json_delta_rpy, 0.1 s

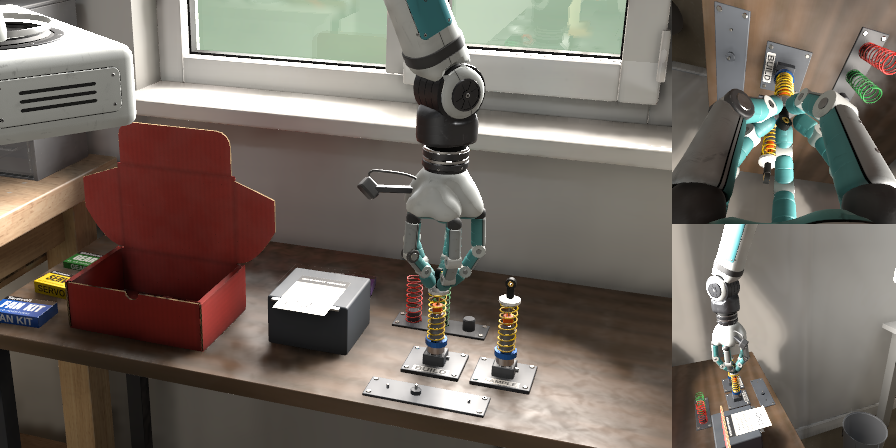R 591 -88 136, 0 0 -100, 99 -10 0, 17, tips 0 -16 147, 16 -5 147, 10 14 146, -10 13 146, -16 -5 147. Base. Camera -226 -966 661, 55 75 -36, 81 -59 1

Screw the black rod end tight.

{"arm": {"grip": 0.05, "thumb": {"thumb_x": 0.0, "thumb_y": 0.9, "thumb_z": 0.1}, "index": {"index_x": -1.6, "index_y": 0.1, "index_z": 0.1}}}
